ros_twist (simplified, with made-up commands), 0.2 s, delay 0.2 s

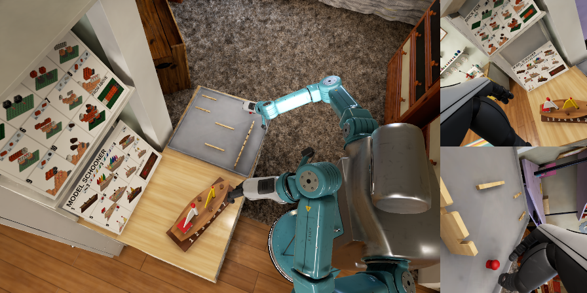R 420 -594 54, -17 -55 -82, 95 -31 1, 15, tips 15 25 125, 15 68 126, 6 44 74. L 448 71 571, 0 0 -100, -100 0 0, 96, tips 15 12 123, 21 -106 124, 4 -106 125. Base. Camera 522 294 1273, 4 -47 -88, -100 -7 0

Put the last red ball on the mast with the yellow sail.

right_twist: {linear: {x: 0.005, y: 0.001, z: -0.050}, angular: {x: -0.01, y: 0.02, z: -0.04}}
right_gripper: {position: 0.015}
right_thumb: {thumb_x: 0.000, thumb_y: 0.000, thumb_z: 0.000}
right_index: {index_x: 0.000, index_y: 0.000, index_z: 0.000}
right_middle: {middle_x: 0.000, middle_y: 0.000, middle_z: 0.000}
left_twist: {linear: {x: 0.000, y: 0.000, z: 0.000}, angular: {x: 0.00, y: 0.00, z: 0.00}}
left_gripper: {position: 0.096}
left_thumb: {thumb_x: 0.000, thumb_y: 0.000, thumb_z: 0.000}
left_index: {index_x: 0.000, index_y: 0.000, index_z: 0.000}
left_middle: {middle_x: 0.000, middle_y: 0.000, middle_z: 0.000}
cmd_vel: {linear: {x: 0.000, y: 0.000}, angular: {z: 0.00}}
